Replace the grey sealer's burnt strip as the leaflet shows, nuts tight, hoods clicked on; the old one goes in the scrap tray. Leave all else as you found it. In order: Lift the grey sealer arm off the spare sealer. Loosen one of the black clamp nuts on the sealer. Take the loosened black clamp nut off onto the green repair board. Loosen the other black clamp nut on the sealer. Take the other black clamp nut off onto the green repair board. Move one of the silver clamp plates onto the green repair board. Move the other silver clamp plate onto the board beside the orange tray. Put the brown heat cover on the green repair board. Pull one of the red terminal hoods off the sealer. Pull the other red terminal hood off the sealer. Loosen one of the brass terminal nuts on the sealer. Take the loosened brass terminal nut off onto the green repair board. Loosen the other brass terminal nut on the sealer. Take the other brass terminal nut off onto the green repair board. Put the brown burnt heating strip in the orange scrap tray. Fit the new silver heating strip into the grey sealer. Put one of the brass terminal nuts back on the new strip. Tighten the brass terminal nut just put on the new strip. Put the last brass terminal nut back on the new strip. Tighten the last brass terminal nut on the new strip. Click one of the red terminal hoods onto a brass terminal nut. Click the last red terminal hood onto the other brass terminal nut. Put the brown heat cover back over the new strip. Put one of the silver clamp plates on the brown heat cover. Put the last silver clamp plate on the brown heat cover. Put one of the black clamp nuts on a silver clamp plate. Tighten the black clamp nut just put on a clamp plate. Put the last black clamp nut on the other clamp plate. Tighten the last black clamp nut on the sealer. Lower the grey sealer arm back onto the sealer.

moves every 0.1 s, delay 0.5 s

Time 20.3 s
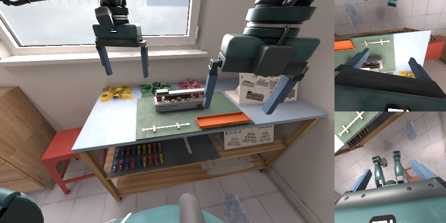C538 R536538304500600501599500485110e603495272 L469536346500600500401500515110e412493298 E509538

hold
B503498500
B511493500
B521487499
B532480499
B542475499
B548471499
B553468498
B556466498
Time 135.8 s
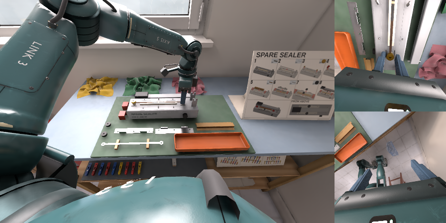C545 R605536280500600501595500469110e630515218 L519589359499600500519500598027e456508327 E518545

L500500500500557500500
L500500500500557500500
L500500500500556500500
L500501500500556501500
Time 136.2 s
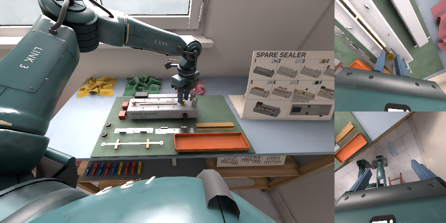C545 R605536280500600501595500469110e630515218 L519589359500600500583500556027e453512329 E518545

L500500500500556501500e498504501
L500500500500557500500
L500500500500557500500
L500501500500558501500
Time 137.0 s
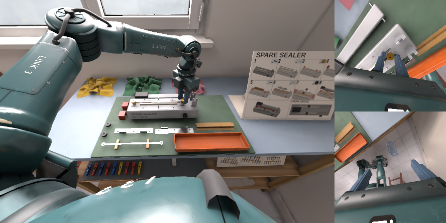C545 R605536280500600501595500469110e630515218 L519589359500600501548500412027e450518331 E518545

L500500500500557501500
L501499500500557501500
L500500499500557501500
L500501500500556500500
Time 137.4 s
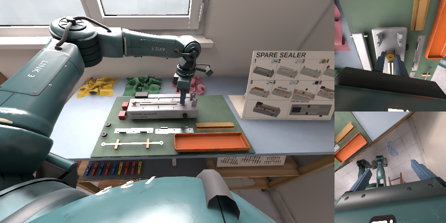C545 R605536280500600501595500469110e630515218 L519589359500600500467500406027e449522332 E518545

L500500500500557500500
L500500500500553501500
L500500500500534501500
hold
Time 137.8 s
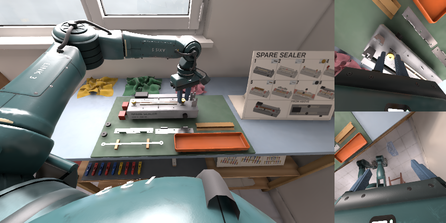C545 R605536280500600501595500469110e630515218 L519589359500600500404500471027e449524333 E518545

L500500500500502500500
L500500500500500500473
hold
hold
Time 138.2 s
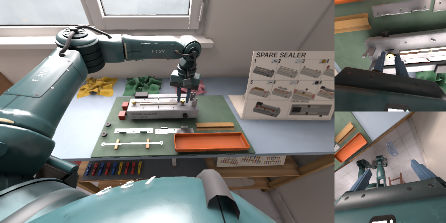C545 R605536280500600501595500469110e630515218 L519589359500600500407500537027e448526333 E518545

hold
L500500500500496500500
L500500500500477500500e501495499
L500500500500456500500
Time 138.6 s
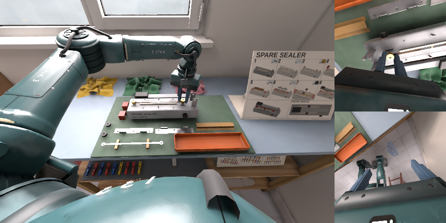C545 R605536280500600501595500469110e630515218 L519589359500600500409500541020e448527333 E518545

L500500500500446499500
L500500500500443499500
L500500500500444499500e501493499
L500500500500444500500
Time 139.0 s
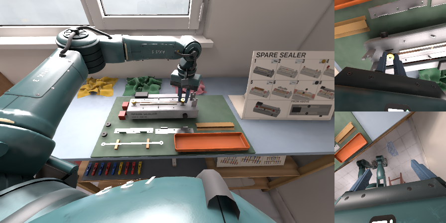C545 R605536280500600501595500469110e630515218 L519589359500600500407500536019e448527333 E518545

L500500500500444500500
L500500500501443500500
L500500500501443499500
L500500500501443499500e501491498
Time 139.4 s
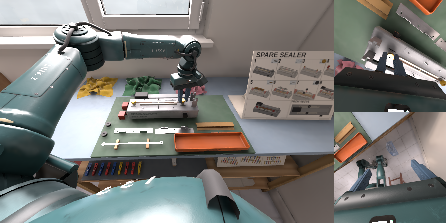C545 R605536280500600501595500469110e630515218 L519589359500600500409500459019e449525333 E518545

L499500500500443499500
L499500500500443500500
L499500500500443500500
L499500500500443500500
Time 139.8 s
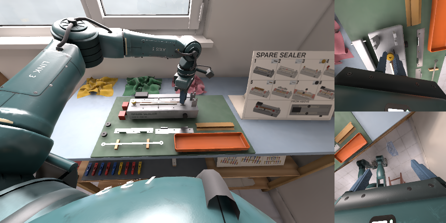C545 R605536280500600501595500469110e630515218 L519589359500600500468500405019e449522332 E518545

L500500500500443500500e504491497
L500500500500444500500
L500500500500447499500
L499500500500452499500
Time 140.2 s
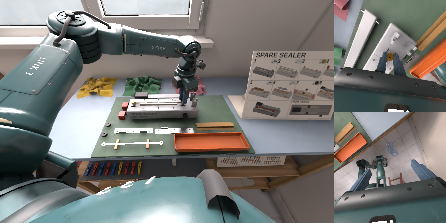C545 R605536280500600501595500469110e630515218 L519589359500600501549501413019e450519331 E518545

L499500500500454500500
L500499500500454500500
L500499500500455500500e505490496
L500499500500454500500
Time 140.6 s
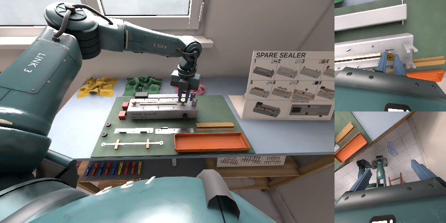C545 R605536280500600501595500469110e630515218 L519589359499600501597501476019e451516331 E518545

L500499500500455500500
L500499500500454500500
L500499500500454500500
L500499500501457500500
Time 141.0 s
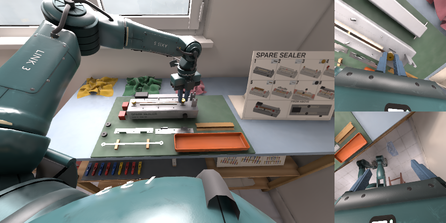C545 R605536280500600501595500469110e630515218 L519589359499600500590500543019e452514330 E518545

L500499500501473500500
hold
L500499500500498500500
hold
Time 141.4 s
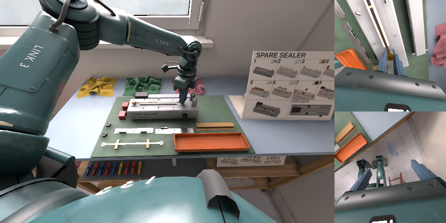C545 R605536280500600501595500469110e630515218 L519589359499600500544500590019e454510328 E518545

L500499500500500500510
L500499500500501500508
hold
L500501500500500500500
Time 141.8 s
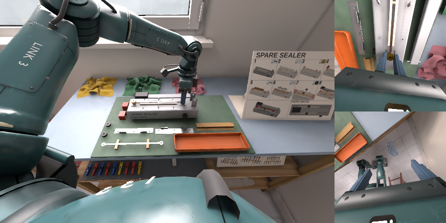C545 R605536280500600501595500469110e630515218 L519589359499600500514500599019e456508327 E518545

L500501500500503500500
L499501500500523500500
L499500500500544500500
L500500500500555500500
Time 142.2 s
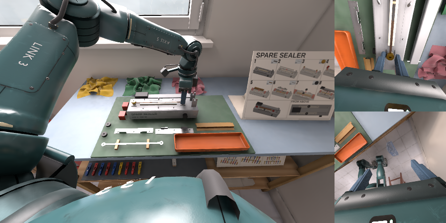C545 R605536280500600501595500469110e630515218 L519589359499600500514500599027e456508327 E518545

L501500499500557501500
L500500499500557501500e497507503
L500500500500556500500
L500500500500557500500
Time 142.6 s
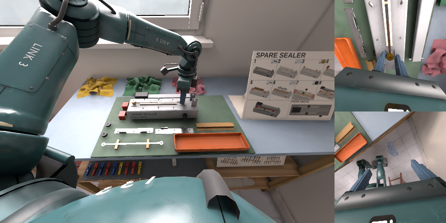C545 R605536280500600501595500469110e630515218 L519589359499600500535500594027e455509328 E518545

L500501500500557501500
L500500501500557501500
L500500501500556500500
L500500500500557500500e497506502
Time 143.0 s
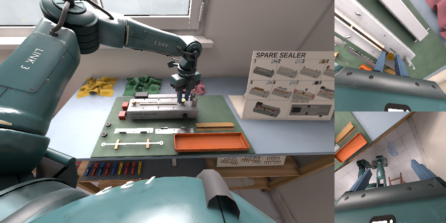C545 R605536280500600501595500469110e630515218 L519589359499600501593500537027e453513329 E518545

L500501499500557501500
L500500500500556501500
L500500500499557501500
L500500500499556500500
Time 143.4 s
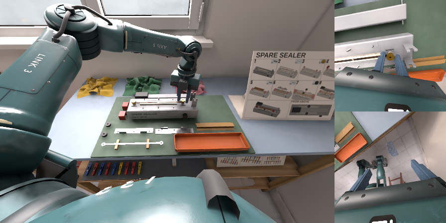C545 R605536280500600501595500469110e630515218 L519589359500600501590501457027e451517331 E518545

L500500500500557500500e498504501
L500500500500557500500
L501500500500557501500
L500500500500557501500
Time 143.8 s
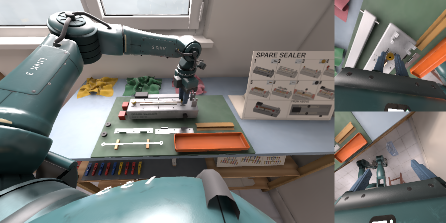C545 R605536280500600501595500469110e630515218 L519589359500600500518500402027e450520332 E518545

L500500500500557500500
L500500500499556500500
L500500500500556501500e501504501
L500500500500557501500
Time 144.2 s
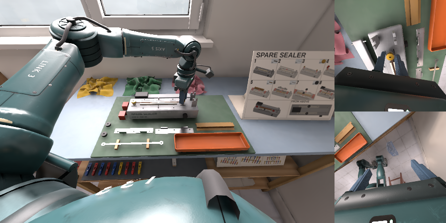C545 R605536280500600501595500469110e630515218 L519589359500600500448500414027e449522332 E518545

L500500499500553500500
L500501500500533500500
L500500500500513500500
hold
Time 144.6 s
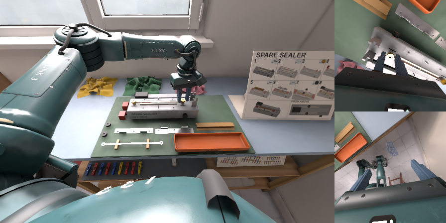C545 R605536280500600501595500469110e630515218 L519589359500600500402500481027e448525333 E518545

L500500500500500500473
hold
hold
L500500500
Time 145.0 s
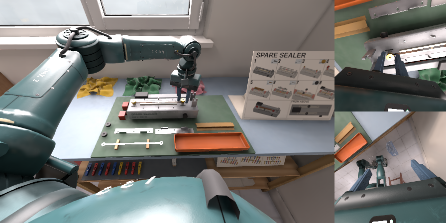C545 R605536280500600501595500469110e630515218 L519589359500600500409500541027e448527333 E518545

L500500500500496500500
L500500500500477500500e501495499
L500500500500456500500
L500500500500445500500
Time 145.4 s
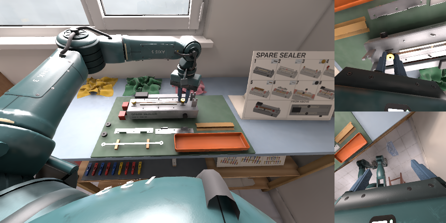C545 R605536280500600501595500469110e630515218 L519589359500600500409500541020e448527333 E518545

L500500500500443499500
L500500500500443499500
L500500500500443499500e501493499
L500500500500443500500
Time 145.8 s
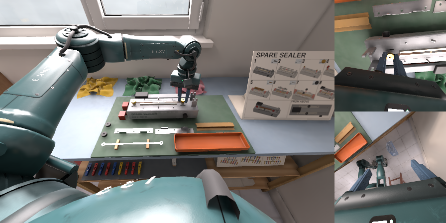C545 R605536280500600501595500469110e630515218 L519589359500600500402500520020e448526333 E518545

L500500500500443500500
L499500500501443500500
L499500500501442500500
L499500500500443499500e502491498
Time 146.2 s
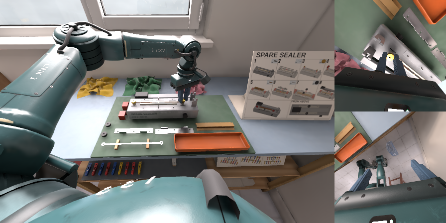C545 R605536280500600501595500469110e630515218 L519589359500600500419500442020e448524333 E518545

L500500500500443499500
L499500500500443500500
L499500500500443500500
L499500500500443500500
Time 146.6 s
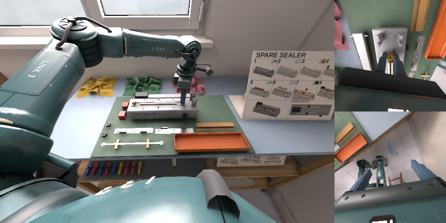C545 R605536280500600501595500469110e630515218 L519589359500600500489500401020e449522332 E518545

L499500500500444500500
L500500500500448500500e505490497
L500500500500452500500
L500500500500454500500
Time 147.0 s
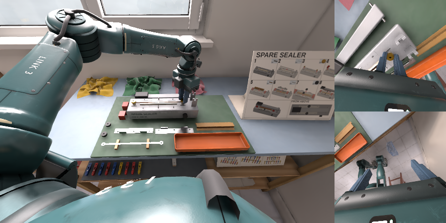C545 R605536280500600501595500469110e630515218 L519589359500600501566500425020e450518331 E518545

L499500500500454500500
L500500500500455500500
L500500500500454500500
L500500500500454500500
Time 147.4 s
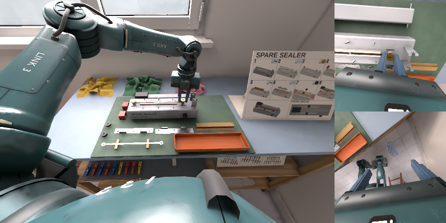C545 R605536280500600501595500469110e630515218 L519589359500600501600500493020e451516330 E518545

L500500500500454499500
L500500500501454499500
L500500500501458500500e506490495
L500500500500473500500
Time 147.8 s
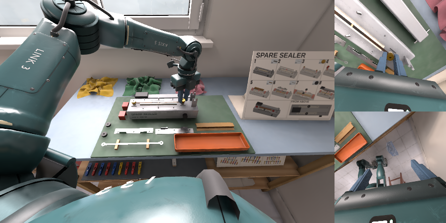C545 R605536280500600501595500469110e630515218 L519589359499600500582501557020e453513329 E518545

L500500500500490500500
hold
hold
L500500500500500500510
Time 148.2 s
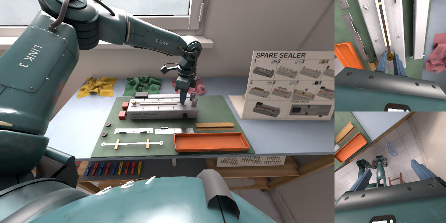C545 R605536280500600501595500469110e630515218 L519589359499600500522500597020e455509328 E518545

L500500500500500500507
hold
hold
L500500500500504500500
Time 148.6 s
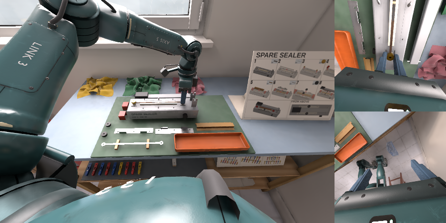C545 R605536280500600501595500469110e630515218 L519589359499600500514500599020e455508327 E518545

L500500500500523500500
L500500500500544500500
L500500500500554501500
L500500500500557501500
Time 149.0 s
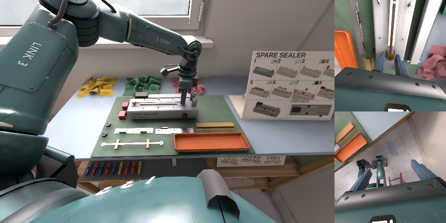C545 R605536280500600501595500469110e630515218 L519589359499600500513500599027e455508327 E518545

L500500500500557500500
L499500500500557500500
L500500500500557501500
L500500500500557501500e498506502
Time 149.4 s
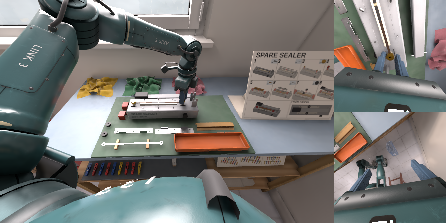C545 R605536280500600501595500469110e630515218 L519589359500600500553500585027e454510328 E518545

L500500500500556500500
L500500500500557500500
L500500500500558501500
L500501500500557501500
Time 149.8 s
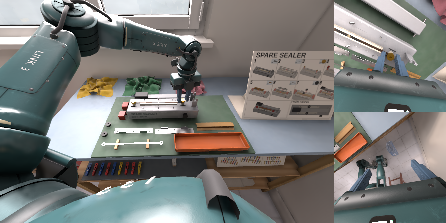C545 R605536280500600501595500469110e630515218 L519589359500600501599500517027e452514330 E518545

L500501500499557500500
L500500500499557500500e498504501
L500500500500557500500
L501499500500556501500
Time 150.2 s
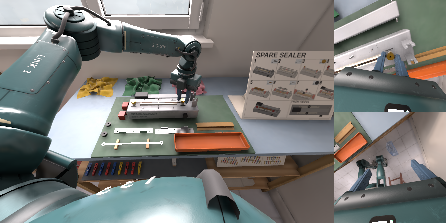C545 R605536280500600501595500469110e630515218 L519589359500600501579501439027e450517331 E518545

L500500500500557501500
L501500500500557500500
L500501500500557500500
L500500500500558501500
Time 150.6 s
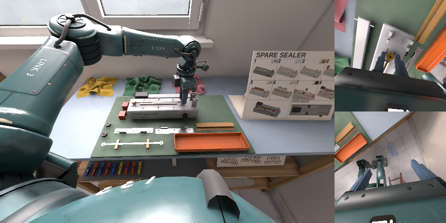C545 R605536280500600501595500469110e630515218 L519589359500600500508500400027e449521332 E518545

L500500500500557501500e501504501
L500500500500557500500
L500500500499557500500
L499500500500552501500
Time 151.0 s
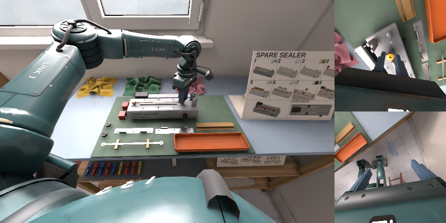C545 R605536280500600501595500469110e630515218 L519589359500600500432500427027e449523332 E518545

L500500500500534501500
hold
hold
L500500500500500500473
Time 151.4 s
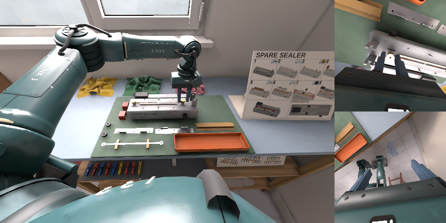C545 R605536280500600501595500469110e630515218 L519589359500600500400500502027e448526333 E518545

hold
hold
hold
L500500500500496500500
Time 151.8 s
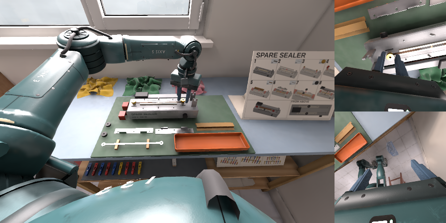C545 R605536280500600501595500469110e630515218 L519589359499600500409500541027e448527333 E518545

L500500500500477500500e500496499
L500500500500456499500
L500500500500445499500
L500500500500444499500
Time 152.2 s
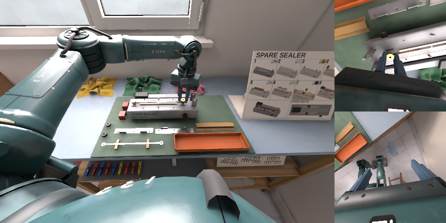C545 R605536280500600501595500469110e630515218 L519589359499600500409500541020e448527333 E518545

L500500500500443500500e500492498
L500500500501443500500
L500500500501443500500
L500500500500444499500
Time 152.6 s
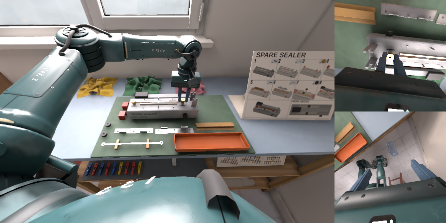C545 R605536280500600501595500469110e630515218 L519589359500600500400500500020e448526333 E518545

L500500500500443499500
L500500500501444500500e501492498
L499500500501443500500
L499500500500444500500
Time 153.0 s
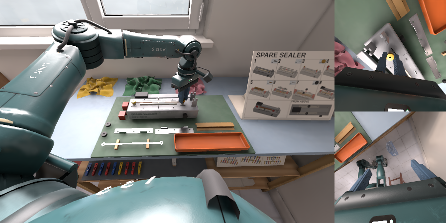C545 R605536280500600501595500469110e630515218 L519589359500600500433500426020e449523332 E518545

L499500500500443500500
L500500500500443500500e503491497
L500500500500443500500
L500500500500444500500
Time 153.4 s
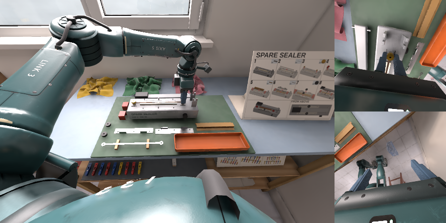C545 R605536280500600501595500469110e630515218 L519589359500600500510500400020e449521332 E518545

L500500500501449499500
L500500500501452500500
L500499500500454500500e504492497
L500499500500454499500
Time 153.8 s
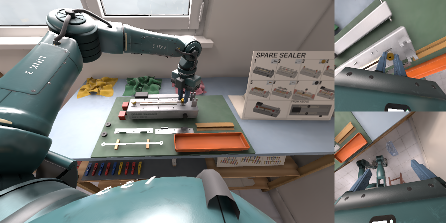C545 R605536280500600501595500469110e630515218 L519589359500600500580500440020e450518331 E518545

L500499500500454499500
L500499499500454500500
L500499500500454500500
L500499500500455500500e505491496
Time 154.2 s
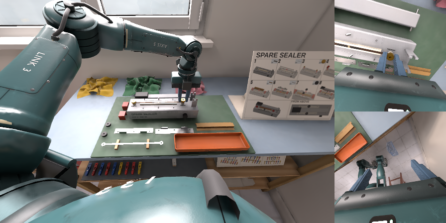C545 R605536280500600501595500469110e630515218 L519589359499600501599501510020e451515330 E518545

L500499500500455500500
L500499500500458500500
L500499500500473499500
L499500500500489500500
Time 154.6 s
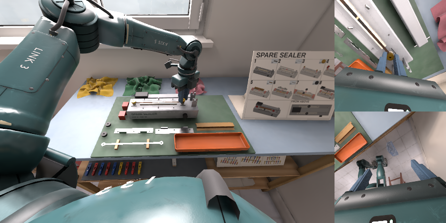C545 R605536280500600501595500469110e630515218 L519588359499600501571500570020e453512329 E518545

L500500500500498500500
hold
hold
hold
